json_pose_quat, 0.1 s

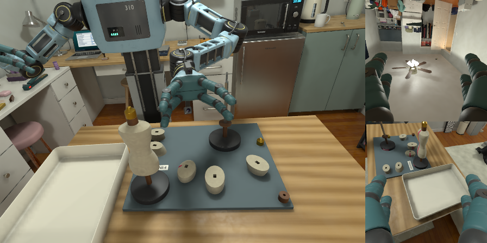R 496 -256 1158, 40 75 -52, 91 -39 13, 112, tips 19 -66 131, 19 66 131, -19 66 131, -19 -66 131. L 716 253 1110, 99 12 -8, -12 99 -5, 112, tips 19 64 131, 19 -65 131, -19 -65 131, -19 65 131. Base. Camera 1058 240 1322, -82 -4 -56, 1 100 -9
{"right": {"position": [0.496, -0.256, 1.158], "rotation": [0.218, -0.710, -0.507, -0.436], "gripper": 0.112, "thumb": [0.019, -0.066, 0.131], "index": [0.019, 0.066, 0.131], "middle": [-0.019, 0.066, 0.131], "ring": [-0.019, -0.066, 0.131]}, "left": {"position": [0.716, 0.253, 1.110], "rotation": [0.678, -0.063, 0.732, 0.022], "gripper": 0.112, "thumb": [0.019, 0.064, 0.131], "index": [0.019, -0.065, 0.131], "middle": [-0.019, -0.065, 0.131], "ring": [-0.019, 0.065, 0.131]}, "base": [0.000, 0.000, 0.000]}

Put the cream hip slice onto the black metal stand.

{"left": {"position": [0.704, 0.256, 1.084], "rotation": [0.626, -0.102, 0.771, 0.059], "gripper": 0.092, "thumb": [0.019, 0.053, 0.134], "index": [0.019, -0.047, 0.135], "middle": [-0.019, -0.047, 0.135], "ring": [-0.019, 0.047, 0.135]}}
